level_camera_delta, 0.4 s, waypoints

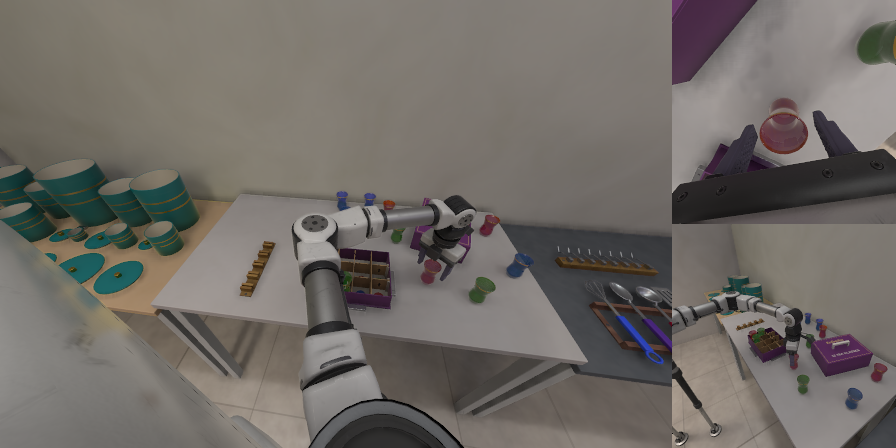R 301 565 443, 0 100 0, 61 0 -79, 72. Base. Camera 633, 0 65 76, 100 0 0

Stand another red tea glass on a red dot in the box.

R500500500500500500470 B500500500
